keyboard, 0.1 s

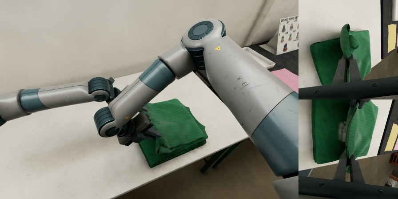R 30 565 300, 58 78 24, 72 -63 30, 11. L -27 567 437, 58 77 24, 71 -63 30, 8. Base. Head 0 48. Camera 737, 0 75 67, 100 0 0

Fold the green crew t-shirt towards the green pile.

R> a5 f7 s2 x4 L> a6 f7 s2 x3
